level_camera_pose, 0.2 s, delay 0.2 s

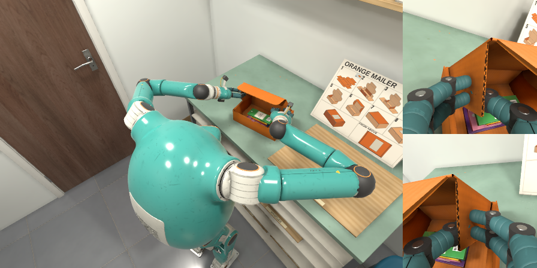R 265 831 814, 27 46 85, 86 28 -43, 0, tips 0 -8 146, 12 7 145, -12 7 145. L 100 835 961, 81 46 36, 51 -28 -81, 0, tips 0 9 146, 12 -6 146, -12 -6 145. Base. Camera 979, -9 75 65, 99 12 0
R566708453527546585586528457000t500500500i500500500m500500500 L525709490581546536551472419000t500500500i500500500m500500500 B500500500

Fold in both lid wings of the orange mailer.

R563712453521539589589530465000t500530479i500476488m500477488 L525713487587540531544471415000t500469480i500525487m500522488
